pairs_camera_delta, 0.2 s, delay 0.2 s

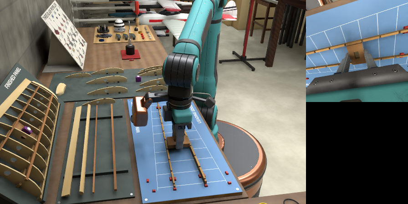R 74 113 858, 0 87 49, 14 48 -87, 40. Camera 538, 0 -87 -49

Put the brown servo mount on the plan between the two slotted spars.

position x=-1 y=+7 z=+4 grip=-10
